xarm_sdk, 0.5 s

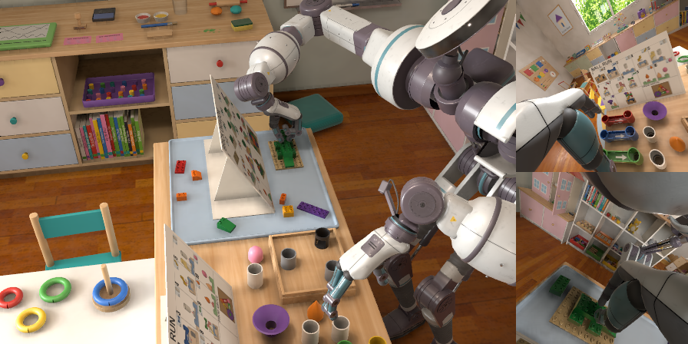R 331 -469 83, 0 0 -100, -92 39 0, 0, tips 22 44 152, 24 71 154, 8 54 92. L 661 299 273, 0 0 -100, -100 0 0, 119, tips 22 14 152, 30 -130 154, 6 -130 154. Camera 1243 889 1255, -39 -67 -63, -85 52 -2
right.set_servo_cartesian([330.9, -468.6, 82.9, -179.8, -0.2, -113.1])
right.set_gripper_position(0)
right.move_thumb(21.6, 43.8, 152.3)
right.move_index(24.3, 71.4, 153.9)
right.move_middle(8.4, 54.4, 92.1)
left.set_servo_cartesian([660.7, 298.6, 273.0, -179.8, 0.0, -90.1])
left.set_gripper_position(850)
left.move_thumb(21.5, 13.5, 151.9)
left.move_index(29.9, -129.7, 153.6)
left.move_middle(5.8, -130.2, 154.5)

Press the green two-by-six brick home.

right.set_servo_cartesian([331.2, -469.4, 60.3, -179.8, -0.2, -113.0])
right.set_gripper_position(18)
right.move_thumb(21.6, 41.8, 153.3)
right.move_index(23.2, 75.6, 155.0)
right.move_middle(8.4, 54.4, 93.1)
left.set_servo_cartesian([660.7, 298.5, 272.9, -179.8, 0.0, -90.1])
